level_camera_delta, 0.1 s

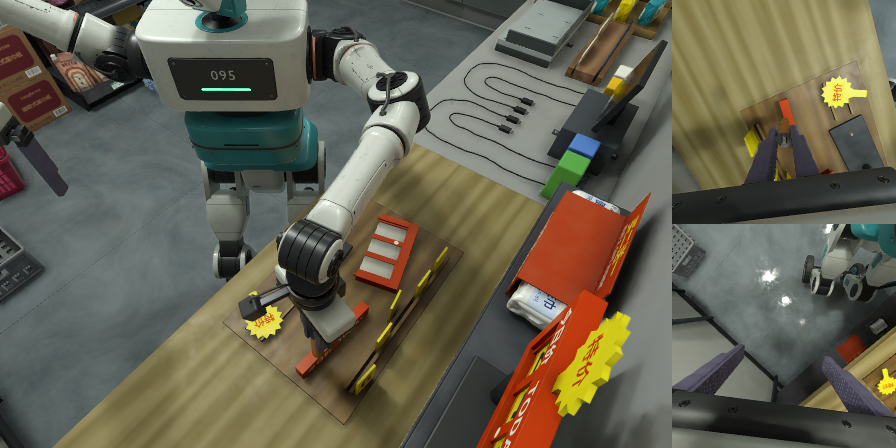R -559 536 487, 0 100 0, 100 0 0, 128. L -30 653 258, -1 100 0, -61 0 80, 21. Base. Camera 796, 0 80 60, 100 0 0

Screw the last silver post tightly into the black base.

R500500500 L494496522500462500494
